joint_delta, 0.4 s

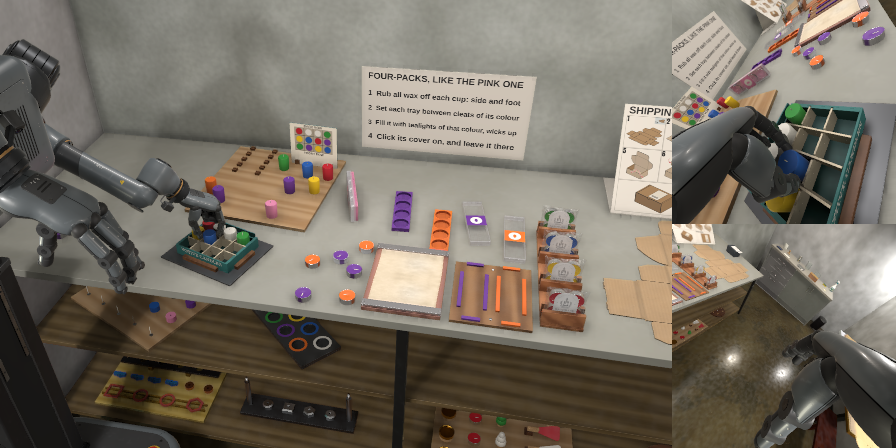R joints 37 126 -17 127 108 -58 37, 494 -341 1377, 0 0 -100, 100 0 0, 96, tips 17 -13 122, 29 106 123, 6 107 125, -18 107 121. L joints -43 30 -9 115 -13 -44 62, 305 406 860, -1 0 -100, -83 -55 1, 17, tips 16 -22 124, 25 -67 125, 6 -45 64, -13 -42 57. Torso joints 829. Base. Camera 935 -900 1883, -17 79 -58, 98 19 -3

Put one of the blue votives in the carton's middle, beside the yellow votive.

L501498500496498503500485t501495500i500506499m500500500r500499499 B500500500
